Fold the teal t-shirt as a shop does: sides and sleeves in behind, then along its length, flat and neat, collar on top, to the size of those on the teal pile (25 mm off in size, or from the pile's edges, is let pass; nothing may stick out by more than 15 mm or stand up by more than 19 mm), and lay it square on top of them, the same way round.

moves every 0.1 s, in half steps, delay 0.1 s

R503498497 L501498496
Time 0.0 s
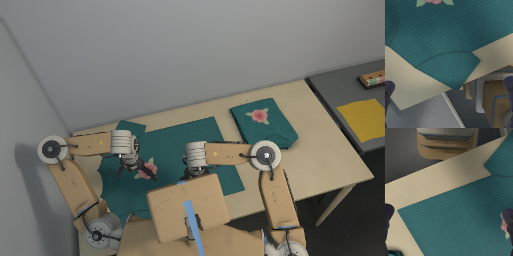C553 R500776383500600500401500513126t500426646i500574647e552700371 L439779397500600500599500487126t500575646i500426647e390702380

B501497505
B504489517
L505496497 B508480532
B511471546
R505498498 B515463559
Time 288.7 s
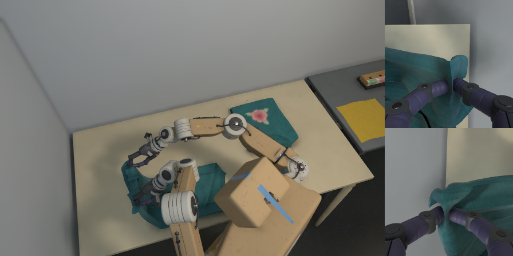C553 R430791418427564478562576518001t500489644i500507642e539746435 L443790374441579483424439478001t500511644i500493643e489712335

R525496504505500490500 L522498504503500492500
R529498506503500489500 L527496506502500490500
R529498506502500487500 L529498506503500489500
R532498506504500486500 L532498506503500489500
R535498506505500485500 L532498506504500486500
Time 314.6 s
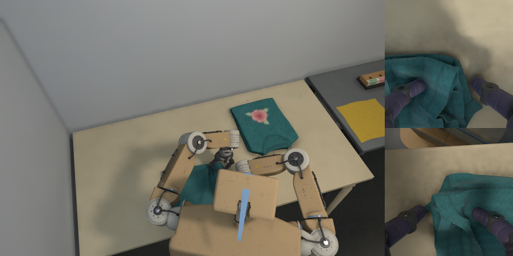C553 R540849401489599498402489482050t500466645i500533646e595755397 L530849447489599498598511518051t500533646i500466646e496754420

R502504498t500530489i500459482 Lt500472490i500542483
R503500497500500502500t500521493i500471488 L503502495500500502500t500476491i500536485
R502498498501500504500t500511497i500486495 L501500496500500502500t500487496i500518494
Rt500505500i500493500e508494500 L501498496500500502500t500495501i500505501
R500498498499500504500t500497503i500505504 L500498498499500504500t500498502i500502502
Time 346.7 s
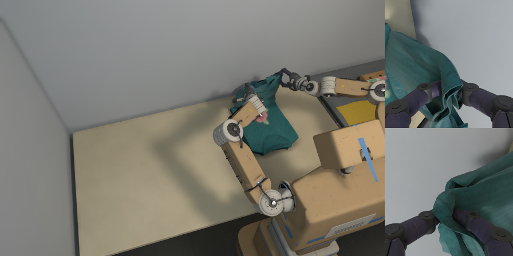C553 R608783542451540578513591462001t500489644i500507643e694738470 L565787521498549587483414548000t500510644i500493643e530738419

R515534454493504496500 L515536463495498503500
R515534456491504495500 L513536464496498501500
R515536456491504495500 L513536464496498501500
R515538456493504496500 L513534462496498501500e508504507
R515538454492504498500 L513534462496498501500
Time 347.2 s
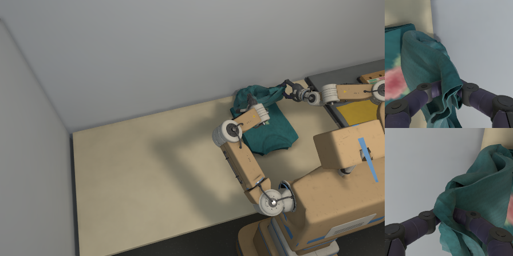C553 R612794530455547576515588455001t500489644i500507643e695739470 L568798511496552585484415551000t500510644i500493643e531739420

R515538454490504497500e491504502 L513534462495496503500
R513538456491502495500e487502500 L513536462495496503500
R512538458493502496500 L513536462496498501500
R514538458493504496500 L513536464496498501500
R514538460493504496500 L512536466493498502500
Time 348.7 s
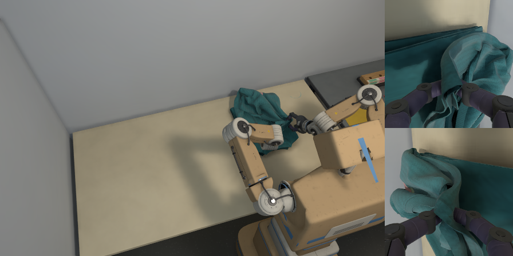C553 R622826501467564569518576438001t500489644i500507644e681746471 L577827487490565575481425563001t500510644i500493643e542748429

R507526475495502496500e478506496 L507524477494496500500
R507524475495502496500e477502493 L506522479495496503500
R507522477495502496500e482510497 L506518481495498503500
R506518479495502496500 L505516483496498501500
R506516481497502497500 L505514483
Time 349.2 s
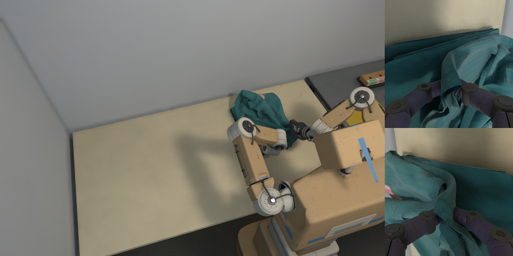C553 R624834496471568567519573434001t500490644i500507644e676748469 L578834482488569572481428566001t500510644i500493643e547751432

R505514483497502497500 L506512485498498501500
R504512487 L506510487
R504510487499502498500 L503508488498500499500
L502504492498500499500
Le502498501
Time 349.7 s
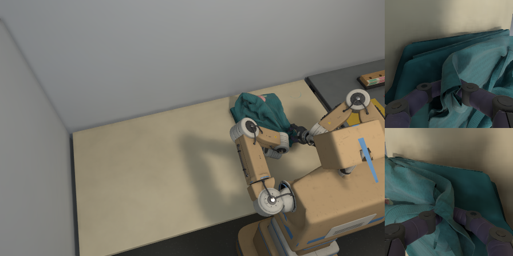C553 R625838492474570566520571432001t500489644i500507644e672750469 L579838479487570570480429568001t500510644i500493643e549753433

hold
hold
L501498496
hold
R499498496
hold
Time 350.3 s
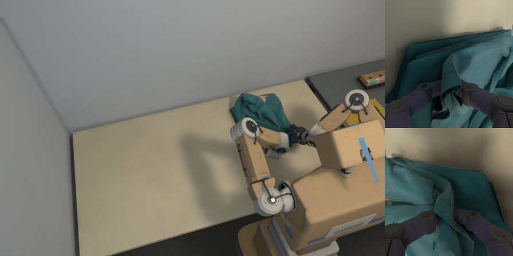C553 R625838492474570566520571432001t500489644i500507644e672750469 L579838479487571570480429568001t500510644i500493643e550752433

hold
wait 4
L501496496i500531480e502494499
L501494496t500478488i500530481e505488497
L501492496t500484492i500522488
L501492496t500499499i500503499
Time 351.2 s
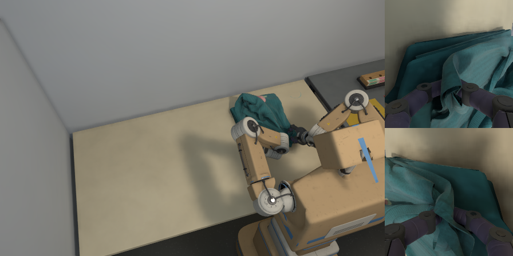C553 R625838492474570566520571432001t500489644i500507644e672750469 L579837478487570570480429568001t500510644i500493643e551750433

L501492496t500510502i500488503
L501492496t500511502i500486503
L501492496t500515502i500482503
L502494494t500507501i500491502
L503494488i500495500e504492499
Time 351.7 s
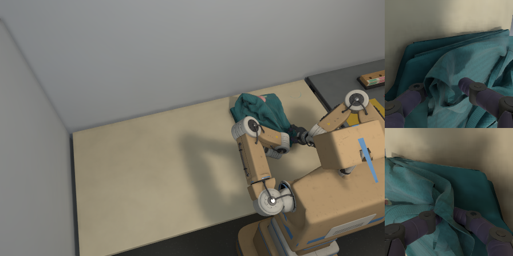C553 R625838492474570566520571432001t500489644i500507644e672750469 L579836478487570570480429568029t500524646i500478646e551749432

L506492481500502500500t500501500i500498500e511482497
L505490474500504500500e516480496
L506488473i500498500e514478496
L505484474500502500500t500501500e514476494
L503484476499504502500t500501500i500498500e510476493
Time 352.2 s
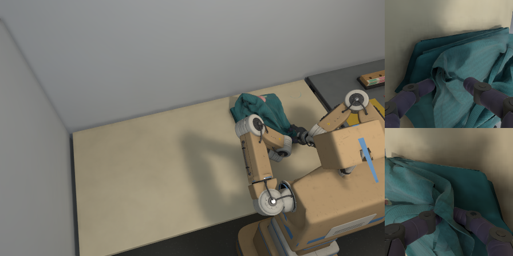C553 R625838492474570566520571432001t500489644i500507644e672750469 L581834473489570570481429568034t500526646i500475647e556743431

L501480482499506502500t500501500e496478491
L500474487500508500500t500501500i500499500e477480487
L495466494498510499500t500501500e454478480
L494458500498514501500t500502500i500499500e435476475
L493460504498518501500t500501500e427482470
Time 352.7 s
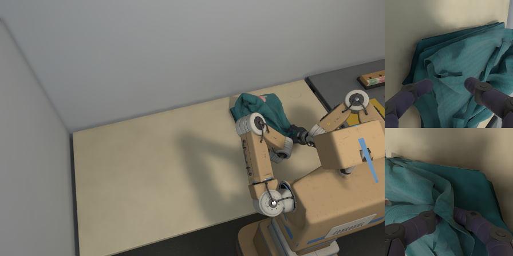C553 R625838492474570566520571432001t500489644i500507644e672750469 L580827470494571570487430570038t500527646i500473647e549736427

L491464508498518501500t500501500i500499500
L492474512498518499500
L492482521500518500500
L489488530499518502500
L487490538499518502500t500501500i500499500
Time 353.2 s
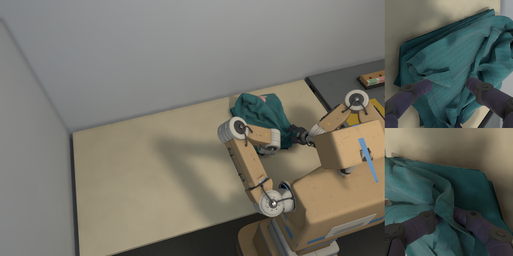C553 R625838492474570566520571432001t500489644i500507644e672750469 L578821474504572569500431572040t500528646i500472647e531737419

L488492542499518502500
L487492546499520502500i500499500
L486492548500520500500
L485494546500518500500
L488496542502518501500
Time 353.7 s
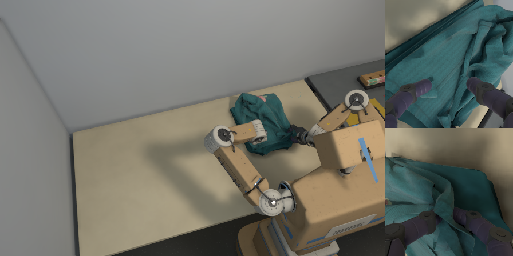C553 R625838492474570566520571432001t500489644i500507644e672750469 L574819487515573566513432572041t500529646i500471647e520744415

L491498539501516502500t500501500i500499500
L492500535499514502500
L495502532500514500500
L497504530500512500500
L499504531502510501500i500499500e513510514
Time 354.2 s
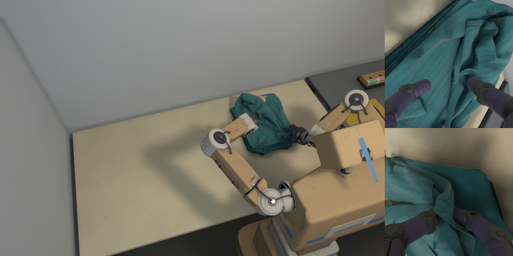C553 R625838492474570566520571432001t500489644i500507644e672750469 L571820497523574563524432570043t500530646i500471647e519748416

L500506527502510501500
L501506525499510502500
L500506523499510502500
L502504521500508500500t500501500
L501504517500506500500
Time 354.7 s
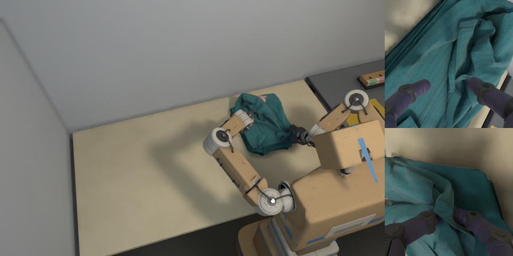C553 R625838492474570566520571432001t500489644i500507644e672750469 L571823505528574561531433567044t500530646i500470647e522751419

L502504513500506500500
hold
L502498501502500501500
hold
hold
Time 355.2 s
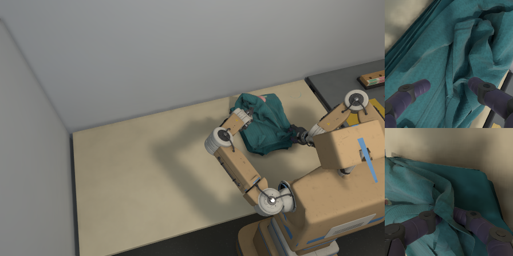C553 R625838492474570566520571432001t500489644i500507644e672750469 L571824508530574560533433566045t500531646i500470647e523752420

hold
hold
L502496499
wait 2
L508500507497498503500t500499500
L514504515494494507500i500501500
L521506521491492508500t500496499i500507499
L522508525489490509500t500497500i500503500
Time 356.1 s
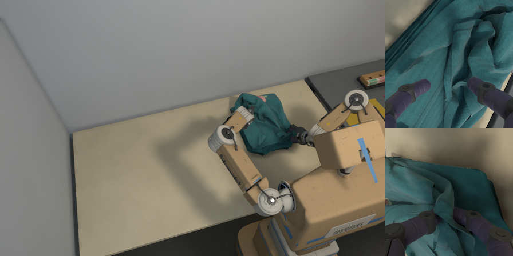C553 R625838492474570566520571432001t500489644i500507644e672750469 L573825511526577558533437570042t500530646i500471647e529751424

L522512525488488513500t500494499i500508498
L520512523488488513500t500500501i500499500
L514506515491492508500t500501500e547524524
Le509542513
L501498498e492546506
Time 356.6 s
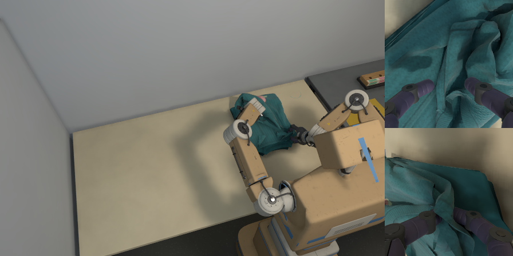C553 R625838492474570566520571432001t500489644i500507644e672750469 L577828516516584552532446578037t500528646i500474646e541756431

Le493548504
Le497548503
Re503502503 Le498564506
Re503502503 Le500584506
Re503504503 Le504604507
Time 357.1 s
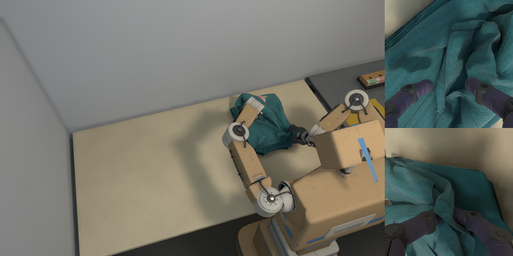C553 R625838492474570566520571432001t500489644i500507644e672750469 L577828516515584552532446578038t500528646i500473646e541759431

Le510620509
L484508489496498501500e512606503
Le516568501
Le522542502
Le523538500
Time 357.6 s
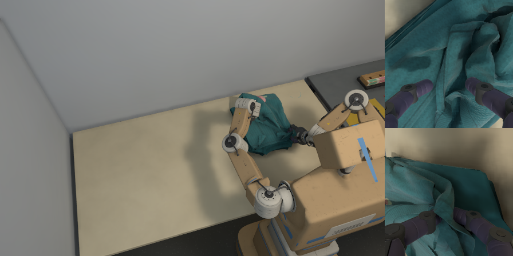C553 R625838492474570566520571432001t500489644i500507644e672750469 L577828516516584552532445578038t500528646i500473646e543780432

Le525536501
Le525536499
Le528538498
Le528534498
Le530534496
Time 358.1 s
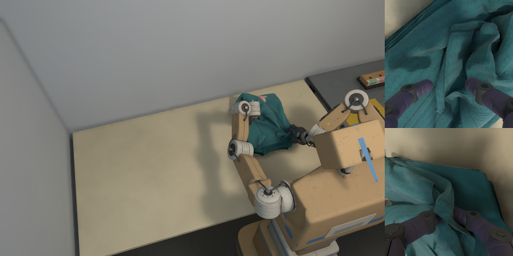C553 R625838492474570566520571432001t500489644i500507644e672750469 L577828516516584552532446578038t500528646i500473646e550790432

Le533534495
L501498496501498502500t500498500i500501500e533532493
L507504504496494507500t500496499i500505499e527510500
L513512514488490511500t500499500i500501500e522478511
L513516518486488513500t500496499i500507499
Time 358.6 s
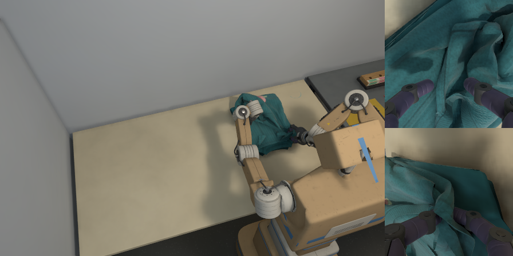C553 R625838492474570566520571432001t500489644i500507644e672750469 L578830518511587549531451581033t500525645i500476646e558793432

L510516515485492514500t500501501i500499501
L509514513486496513500
L504512507486496511500
L498510506489496509500
L497508503491496508500t500497500i500502500
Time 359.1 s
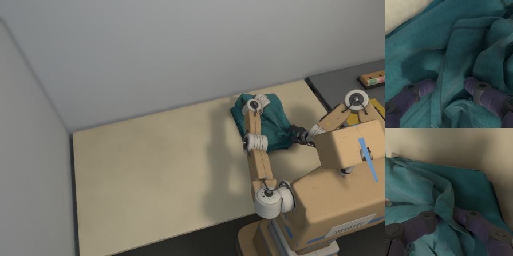C553 R625838492474570566520571432001t500489644i500507644e672750469 L580836521500594535532466589034t500526646i500475647e566778436

L498504499496498507500t500496499i500506499
Lt500490497i500515496e507506498
L497496495504500501500t500482493i500527489
L497498495506498500500t500476490i500533483
Lt500481492i500526487
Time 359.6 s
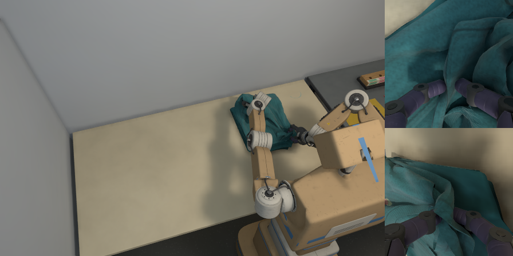C553 R625838492474570566520571432001t500489644i500507644e672750469 L580837522498594534532468589000t500511642i500495640e568778436

L498498493504500499500t500487495i500517492
Lt500487495
L498498493503500497500t500485494i500519491e490506499
L500496494505500497500t500481491i500524486e490508499
L500498494507500498500t500479489i500526484e488514499
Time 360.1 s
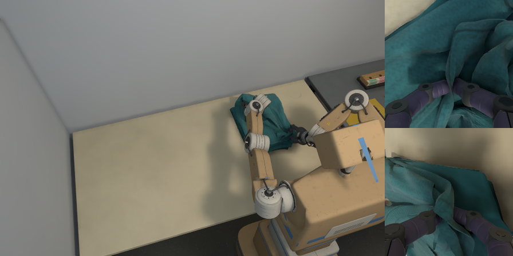C553 R625838492474570566520571432001t500489644i500507644e672750469 L579837522499593538531465588000t500510643i500495642e565781436

Lt500477487i500529481e490514497
L498498491502500499500i500530481
L498496493502500499500
L500498494t500477487
hold
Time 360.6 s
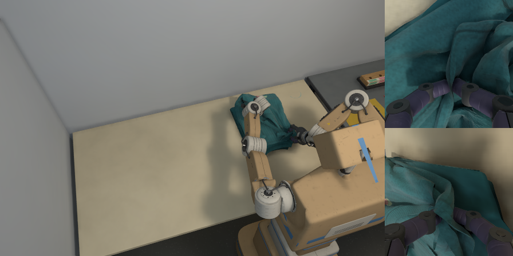C553 R625838492474570566520571432001t500489644i500507644e672750469 L579837521500591541531462587000t500510644i500495642e564785435

hold
Li500530480
Lt500476486
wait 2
L502492494502500499500
L500486492506502495500
L500482487508502494500
L498480485510502493500
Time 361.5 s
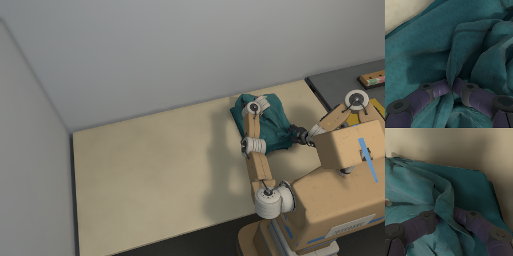C553 R625838492474570566520571432001t500489644i500507644e672750469 L579836521502590543531459586000t500510644i500495642e562789434

L500478485511502491500
L500478485511502491500
L500480487509502492500
L499484489506502493500
L500488492
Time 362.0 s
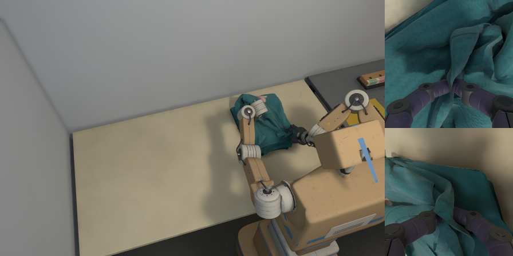C553 R625838492474570566520571432001t500489644i500507644e672750469 L579830518509585552529448581000t500510644i500495642e559796431

hold
hold
hold
hold
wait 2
L501496496502500501500
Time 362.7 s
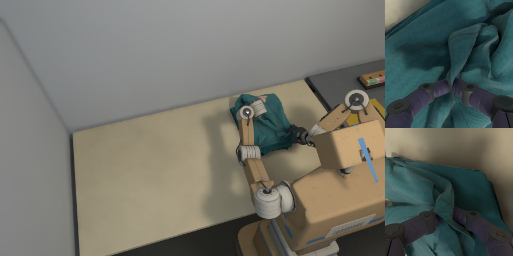C553 R625838492474570566520571432001t500489644i500507644e672750469 L579830518510585552528447580000t500510644i500495642e559796431

hold
hold
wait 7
Le486482504
Le472464509
Le468454511
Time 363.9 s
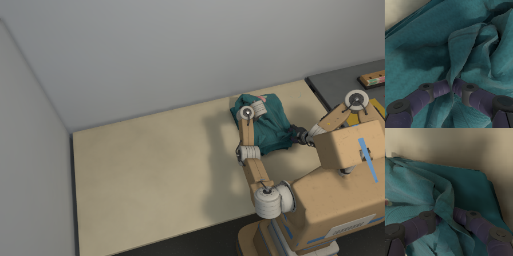C553 R625838492474570566520571432001t500489644i500507644e672750469 L580830518510584553529447580000t500510644i500495642e556793432

Le472454511
Le477456508
Le479456506
Le480456505
Le486458504
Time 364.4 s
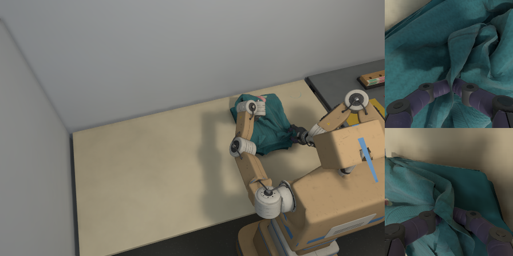C553 R625838492474570566520571432001t500489644i500507644e672750469 L579830518509584553529447580000t500510644i500495642e549783434

Le489458503
L501496496e494454505
Le495456503
Le498460501
Le500458500
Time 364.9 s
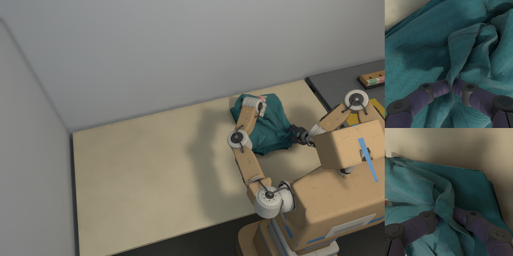C553 R625838492474570566520571432001t500489644i500507644e672750469 L579830518509584553528447580000t500510644i500495642e546772434

Le504458501
L501498496e506456500
Le507454498
Re504502501 Le511456499
Le516448496
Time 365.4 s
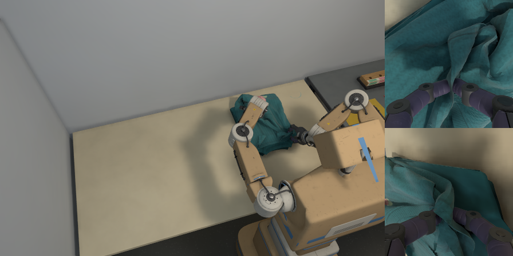C553 R625838492474570566520571432001t500489644i500507644e672750469 L579830518510584553528447580000t500510644i500495642e547760434

Le520450495
L499496496
hold
hold
hold
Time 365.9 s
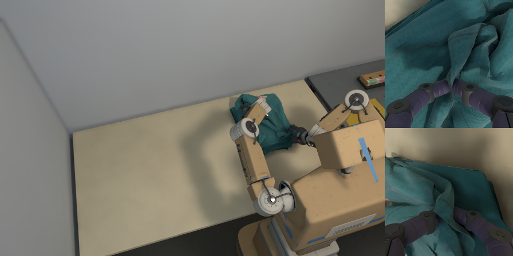C553 R625838492474570566520571432001t500489644i500507644e672750469 L579830518510584553528447580000t500510644i500495642e549753433

hold
L502494492501500498500
L503490490
L503486488502500499500
L504484487503498497500
L504482485503498497500e490486493
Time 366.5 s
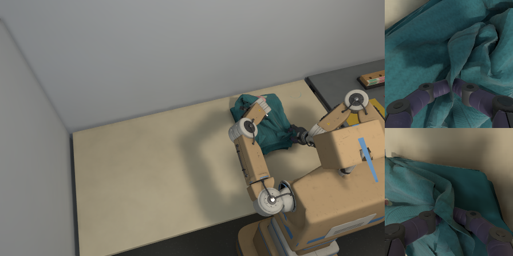C553 R625838492474570566520571432001t500489644i500507644e672750469 L580828516511584554527446579000t500510644i500495642e546752432

L504480485505500497500
L505480483505498497500
L506480481503498497500
L506482479503498497500
L507480477504498495500
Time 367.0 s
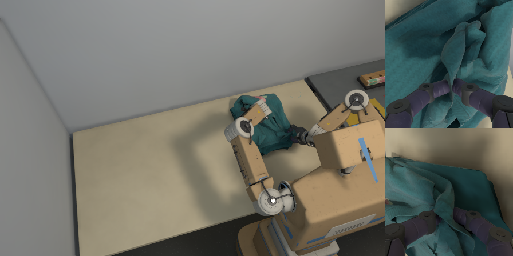C553 R625838492474570566520571432001t500489644i500507644e672750469 L581823512512581557524442578000t500510644i500495642e542747429

L507480475506498495500
L507482475505498497500
L507484475506496495500
L508484473504496495500
L506484473504498495500
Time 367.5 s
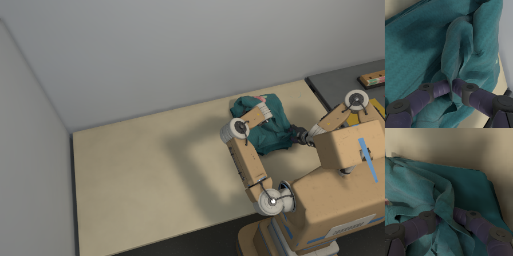C553 R625838492474570566520571432001t500489644i500507644e672750469 L583819506514578561520437575000t500510644i500495642e537745426

L504484472506498495500
L502488471506496495500
L504488472504496495500
L503488474504498495500
L502490473503498497500
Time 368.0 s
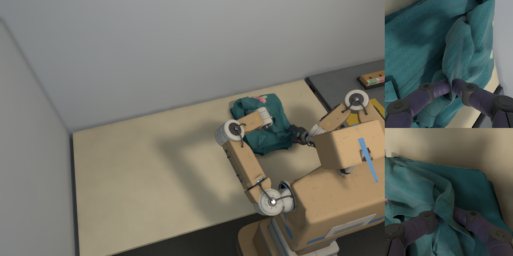C553 R625838492474570566520571432001t500489644i500507644e672750469 L584816499515574565514433573000t500510644i500495642e532743423

L501492475503498497500
L503492476503498497500
L502492478503498497500
L502494480503498497500
L501496484
